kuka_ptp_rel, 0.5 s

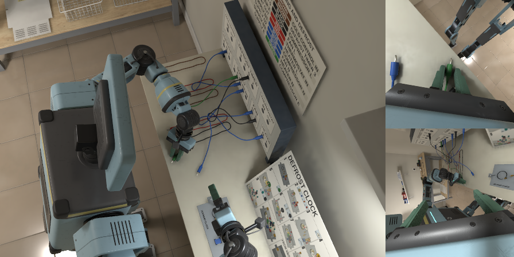R joints -17 109 53 110 -23 65 -165, 407 -232 388, 2 84 -55, 23 -54 -81, 110. L joints 91 39 -95 111 98 -71 -76, 335 97 15, -39 -29 -87, -60 80 0, 23. Torso joints 457. Base. Camera 257 -527 1623, 10 41 -91, 96 -29 -2

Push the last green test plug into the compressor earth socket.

L: PTP_REL {A1 0.11, A2 0.06, A3 0.13, A4 0.11, A5 0.18, A6 -0.13, A7 -0.09}
L: GRIP(0.3)
